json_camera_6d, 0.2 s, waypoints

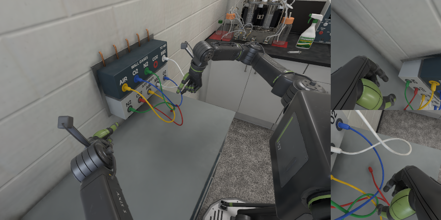R 75 -89 816, -60 73 33, 52 4 85, 17, tips 15 25 125, 15 68 125, 6 44 74, -10 40 66, -22 39 59. L -180 60 560, 29 -42 86, 77 -43 -47, 17, tips 15 -24 124, 15 -69 125, 7 -43 74, -10 -40 66, -21 -39 59. Base. Camera 694, -4 -75 -66
{"right": {"position": [0.075, -0.089, 0.816], "rotation": [-0.610, -0.684, 0.401, 0.518, 0.040, 0.855], "gripper": 0.017, "thumb": [0.015, 0.025, 0.125], "index": [0.015, 0.068, 0.125], "middle": [0.006, 0.044, 0.074], "ring": [-0.010, 0.040, 0.066], "little": [-0.022, 0.039, 0.059]}, "left": {"position": [-0.180, 0.060, 0.560], "rotation": [-0.563, -0.802, -0.199, 0.773, -0.426, -0.470], "gripper": 0.017, "thumb": [0.015, -0.024, 0.124], "index": [0.015, -0.069, 0.125], "middle": [0.007, -0.043, 0.074], "ring": [-0.010, -0.040, 0.066], "little": [-0.021, -0.039, 0.059]}, "base": [0.000, 0.000, 0.000]}

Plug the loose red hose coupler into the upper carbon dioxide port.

{"right": {"position": [0.079, -0.073, 0.817], "rotation": [-0.611, -0.681, 0.403, 0.517, 0.043, 0.855], "gripper": 0.017, "thumb": [0.015, 0.024, 0.125], "index": [0.015, 0.069, 0.125], "middle": [0.006, 0.044, 0.074], "ring": [-0.010, 0.040, 0.066], "little": [-0.021, 0.039, 0.059]}, "left": {"position": [-0.180, 0.061, 0.560], "rotation": [-0.563, -0.802, -0.200, 0.773, -0.426, -0.470], "gripper": 0.017, "thumb": [0.015, -0.024, 0.124], "index": [0.015, -0.069, 0.125], "middle": [0.007, -0.043, 0.074], "ring": [-0.010, -0.041, 0.065], "little": [-0.021, -0.039, 0.059]}, "base": [0.000, 0.000, 0.001]}
